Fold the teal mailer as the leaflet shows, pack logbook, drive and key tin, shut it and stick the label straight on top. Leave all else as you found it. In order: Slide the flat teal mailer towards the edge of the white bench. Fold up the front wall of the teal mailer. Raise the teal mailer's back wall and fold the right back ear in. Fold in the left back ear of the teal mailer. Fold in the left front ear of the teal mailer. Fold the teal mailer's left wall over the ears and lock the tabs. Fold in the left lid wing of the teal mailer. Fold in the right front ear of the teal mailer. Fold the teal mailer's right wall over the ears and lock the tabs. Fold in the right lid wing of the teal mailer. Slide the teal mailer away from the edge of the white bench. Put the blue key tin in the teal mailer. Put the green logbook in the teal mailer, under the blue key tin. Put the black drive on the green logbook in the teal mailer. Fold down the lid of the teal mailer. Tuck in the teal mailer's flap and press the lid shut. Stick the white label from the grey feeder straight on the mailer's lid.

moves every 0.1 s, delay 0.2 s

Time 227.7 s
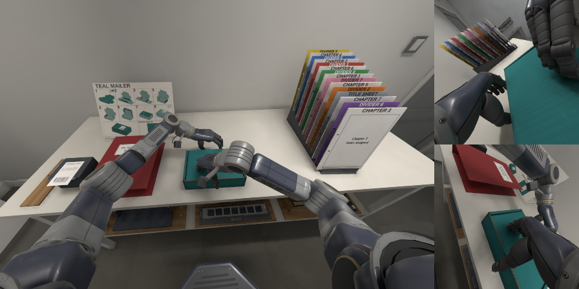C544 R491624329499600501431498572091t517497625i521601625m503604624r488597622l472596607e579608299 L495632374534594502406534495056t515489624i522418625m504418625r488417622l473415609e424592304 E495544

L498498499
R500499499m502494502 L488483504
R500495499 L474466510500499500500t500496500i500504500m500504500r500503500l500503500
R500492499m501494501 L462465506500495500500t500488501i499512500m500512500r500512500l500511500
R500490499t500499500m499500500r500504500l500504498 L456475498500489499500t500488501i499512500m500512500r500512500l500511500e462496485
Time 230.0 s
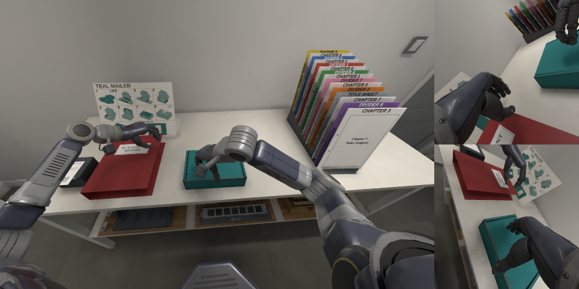C544 R491613329499600500431499572092t515493625i521600625m504600625r488600622l472601604e577602305 L430611365527592527435539435028t515474624i521432625m504431625r488431622l473429609e383594263 E495544

hold
B497500504
B488497517
R501499498 B476493535
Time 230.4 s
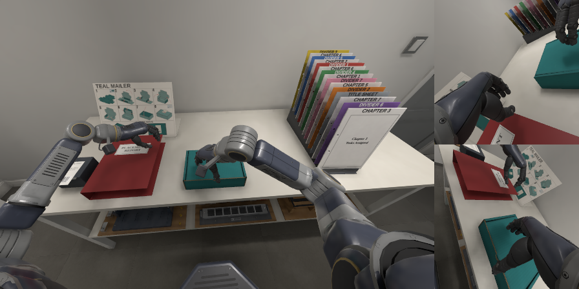C544 R491613329499600500431500572092t515493625i521600625m504600625r488600622l472601604e577601305 L430611365527592527434539435028t515474624i521432625m504431625r488431622l473429609e383594263 E495544

B465489550
B460487557
B460487556
B467490547
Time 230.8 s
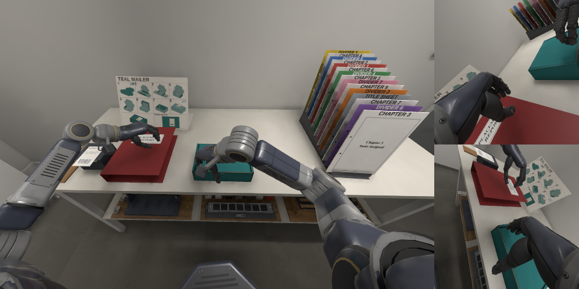C544 R491612329499600500431499572092t515493625i521600625m504600625r488600622l472601604e578602305 L430610364527592527434539435028t515474624i521432625m504431625r488431622l473429609e383594263 E495544

B478494532
B491497514
hold
hold
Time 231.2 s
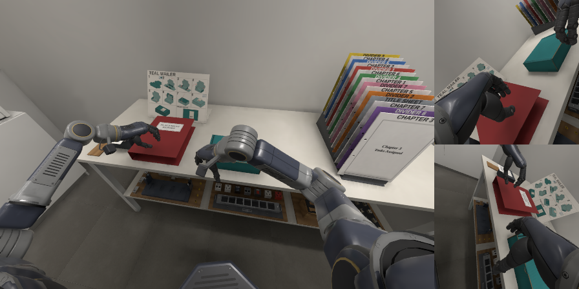C544 R491612330499600501431499572092t515493625i521600625m504600625r488600622l472601604e577602307 L430610366527592528435539435028t515474624i521432625m504431625r488431622l473429609e383595265 E495544

hold
hold
hold
hold
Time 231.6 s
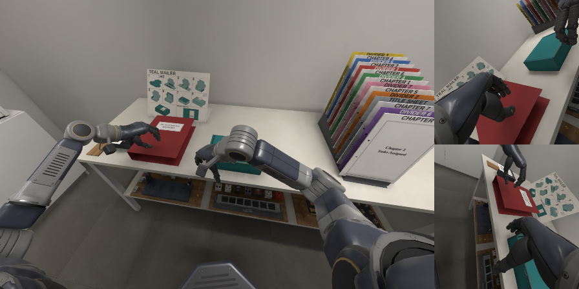C544 R491613329499600500431500572092t515493625i521600625m504600625r488600622l472601604e577602305 L430611365527592527434539435028t515474624i521432625m504431625r488431622l473429609e383594263 E495544

hold
hold
hold
E502499
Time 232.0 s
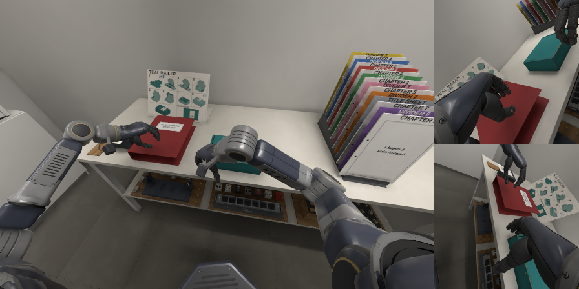C544 R491613329499600500431499572092t515493625i521600625m504600625r488600622l472601604e577602305 L430611365527592527434539435028t515474624i521432625m504431625r488431622l473429609e383594263 E495544

E517496
E546489
E580481
E608474
